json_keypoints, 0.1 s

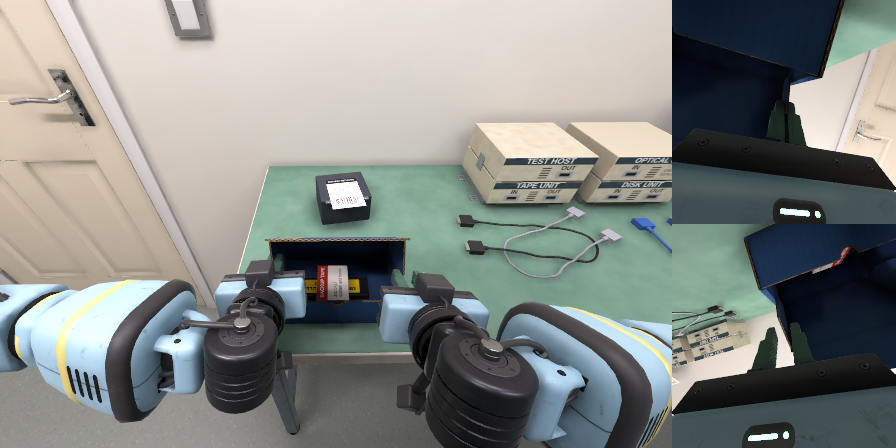R 471 -109 138, 89 2 -46, 3 100 9, 20. L 529 95 112, 93 2 -37, -3 100 -4, 2. Base. Head -1 42. Camera 206 -1 489, 74 -1 -67, -1 -100 0
{"right": {"points": [364.7, -111.3, 193.2, 470.6, -129.1, 136.0, 471.7, -89.2, 139.7]}, "left": {"points": [417.7, 92.9, 156.7, 528.6, 105.9, 111.4, 529.3, 83.9, 112.2]}, "base": [0.0, 0.0, 0.000], "head": [-0.015, 0.737]}

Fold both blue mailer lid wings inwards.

{"right": {"points": [387.5, -137.5, 220.9, 477.6, -145.0, 139.5, 479.8, -106.0, 148.2]}, "left": {"points": [418.0, 92.2, 156.1, 529.0, 104.8, 111.2, 529.8, 84.8, 111.9]}}
